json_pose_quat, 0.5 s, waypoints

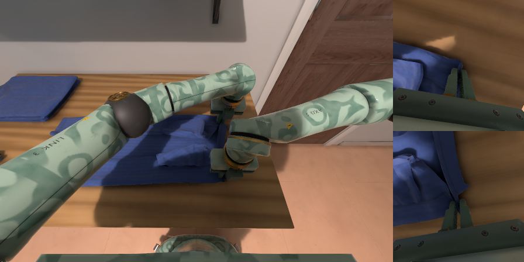R 357 -84 776, 1 8 -100, 1 -100 -8, 8. L 574 -97 776, 15 8 -99, 0 -100 -8, 7. Base. Head 0 54. Camera 208 0 1211, 58 0 -81, 0 -100 0
{"right": {"position": [0.357, -0.084, 0.776], "rotation": [0.039, -0.999, -0.003, -0.005], "gripper": 0.008}, "left": {"position": [0.574, -0.097, 0.776], "rotation": [0.040, -0.996, 0.001, -0.075], "gripper": 0.007}, "base": [0.000, 0.000, 0.000], "head": [-0.001, 0.948]}

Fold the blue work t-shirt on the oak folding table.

{"right": {"position": [0.357, -0.082, 0.800], "rotation": [0.039, -0.999, -0.001, -0.004], "gripper": 0.007}, "left": {"position": [0.574, -0.093, 0.798], "rotation": [0.038, -0.997, 0.002, -0.070], "gripper": 0.000}, "head": [-0.001, 0.931]}
